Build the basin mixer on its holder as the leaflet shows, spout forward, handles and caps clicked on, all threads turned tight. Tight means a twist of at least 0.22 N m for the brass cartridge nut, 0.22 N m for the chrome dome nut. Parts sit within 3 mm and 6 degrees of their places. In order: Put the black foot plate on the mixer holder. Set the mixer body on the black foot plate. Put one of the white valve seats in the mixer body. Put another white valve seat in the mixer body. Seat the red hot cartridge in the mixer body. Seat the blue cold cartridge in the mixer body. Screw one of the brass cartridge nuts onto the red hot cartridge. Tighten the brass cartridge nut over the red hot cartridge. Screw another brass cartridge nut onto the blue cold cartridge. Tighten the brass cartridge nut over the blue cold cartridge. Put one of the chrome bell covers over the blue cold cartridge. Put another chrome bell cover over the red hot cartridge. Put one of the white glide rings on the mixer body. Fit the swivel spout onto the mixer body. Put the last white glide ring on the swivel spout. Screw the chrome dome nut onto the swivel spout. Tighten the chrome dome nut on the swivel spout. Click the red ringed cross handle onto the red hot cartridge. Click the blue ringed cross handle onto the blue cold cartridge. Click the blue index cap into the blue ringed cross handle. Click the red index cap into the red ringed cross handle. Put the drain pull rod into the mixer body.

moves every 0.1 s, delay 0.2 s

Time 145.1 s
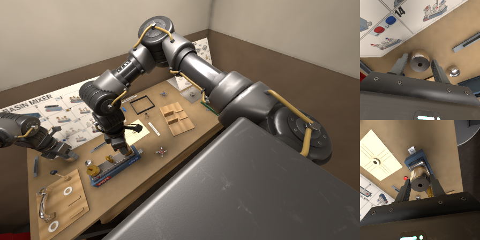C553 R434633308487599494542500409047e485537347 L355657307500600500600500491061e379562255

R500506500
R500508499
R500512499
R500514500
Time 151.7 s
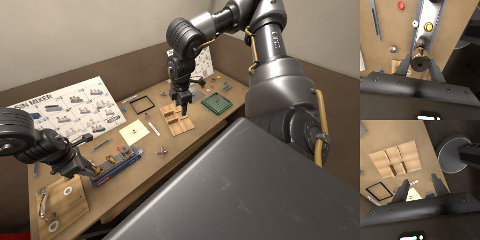C553 R500606345500600500542500409058e555518365 L406631285500600501564500423047e371533243

L500503500
hold
hold
hold
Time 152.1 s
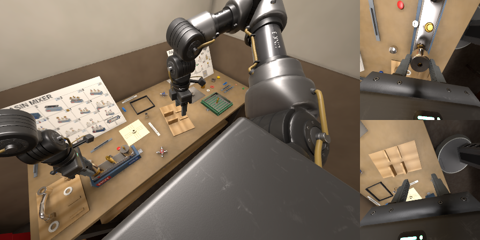C553 R500606345500600500542500409058e555518365 L406633284500600500564500423047e371534243

L500502500
L500504499
L500506499
L500508500
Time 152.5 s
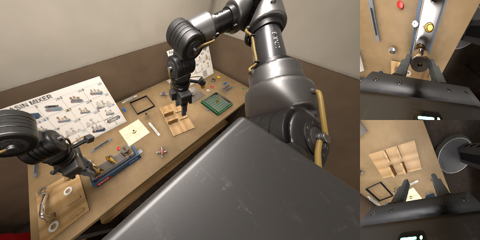C553 R500606345500600500542500409058e555518365 L406633284500600500564500423047e371535243

L500512500
L500514500
L500511500
L500506500
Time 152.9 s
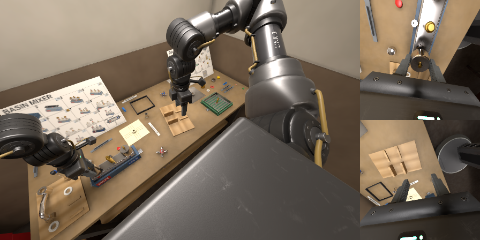C553 R500606345500600500542500409058e555518365 L406637284500600500564500423047e371537244

hold
hold
hold
L500501500500500500510
Le502497502
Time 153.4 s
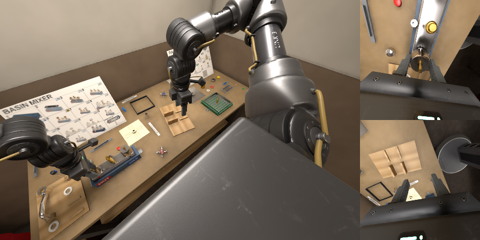C553 R500606345500600500542500409058e555518365 L406639284500600501564500423047e371540245

hold
hold
L501494500
L500485500
